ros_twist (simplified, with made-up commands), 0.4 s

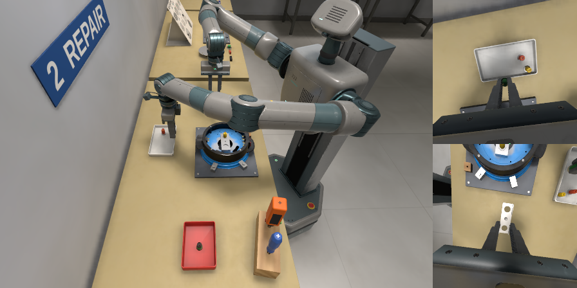R 406 -270 138, 0 1 -100, 93 -36 0, 28. L 661 -151 69, 0 0 -100, -38 -92 0, 15. Base. Camera 809 615 839, -29 -61 -74, -92 40 3

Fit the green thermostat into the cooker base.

right_twist: {linear: {x: 0.000, y: 0.000, z: 0.000}, angular: {x: 0.00, y: 0.00, z: 0.00}}
right_gripper: {position: 0.000}
left_twist: {linear: {x: -0.152, y: 0.124, z: 0.103}, angular: {x: 0.00, y: 0.00, z: -0.18}}
left_gripper: {position: 0.000}
cmd_vel: {linear: {x: 0.000, y: 0.000}, angular: {z: 0.000}}
